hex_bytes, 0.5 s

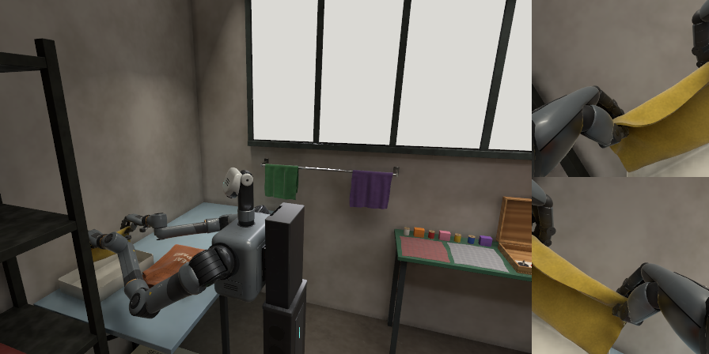R -749 661 1426, -66 74 13, -69 -67 29, 2, tips 15 36 124, 24 53 125, 6 56 126, -13 47 119. L -826 656 1252, -59 74 33, 68 68 -30, 3, tips 18 -38 123, 24 -58 125, 6 -57 124, -13 -51 121. Base. Camera 1680, 0 26 97, 100 1 0

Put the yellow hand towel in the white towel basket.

813871A038767EE81EFFF8008008008008008008008008008008008007757999FC7788057EFFFF800800800800800800800800800800800800800800800
